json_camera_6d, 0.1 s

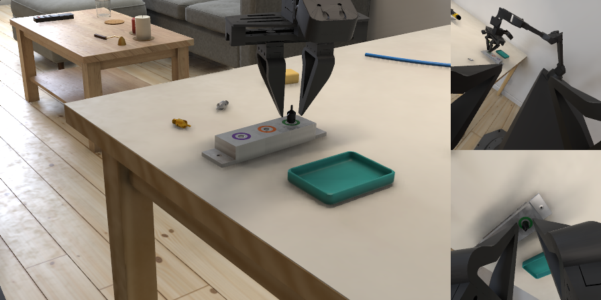R 76 -50 697, 0 91 40, 98 -8 19, 22. L -329 -265 722, 76 37 -53, -58 4 -81, 66. Camera 275, 0 -92 -40
{"right": {"position": [0.076, -0.050, 0.697], "rotation": [-0.205, -0.396, 0.895, 0.979, -0.082, 0.188], "gripper": 0.022}, "left": {"position": [-0.329, -0.265, 0.722], "rotation": [0.277, -0.928, -0.249, -0.585, 0.043, -0.810], "gripper": 0.066}}

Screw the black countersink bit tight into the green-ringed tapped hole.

{"right": {"position": [0.076, -0.050, 0.696], "rotation": [-0.602, -0.323, 0.730, 0.799, -0.242, 0.551], "gripper": 0.021}, "left": {"position": [-0.329, -0.265, 0.722], "rotation": [0.277, -0.928, -0.248, -0.584, 0.042, -0.811], "gripper": 0.066}}
